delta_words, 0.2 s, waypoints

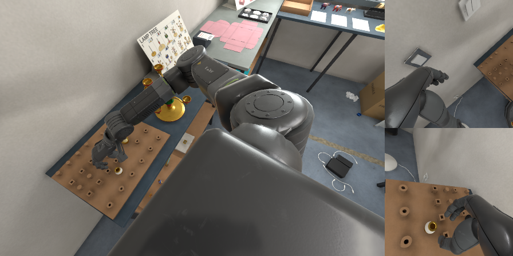R -323 612 228, 0 100 0, -92 0 -39, 40, tips 15 19 124, 24 74 125, 6 74 125, -10 40 66, -22 39 60. L -509 157 -8, 21 97 -15, 79 -26 -56, 96, tips 15 12 123, 21 -106 124, 4 -106 125, -13 -107 122, -28 -104 102. Base. Head -55 57. Camera 698, 0 84 54, 100 0 0

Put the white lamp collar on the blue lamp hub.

R right 3 down 14 near 10 close 1t500500500i500500500m500500500r500500499l500500500 L right 0 B500500500
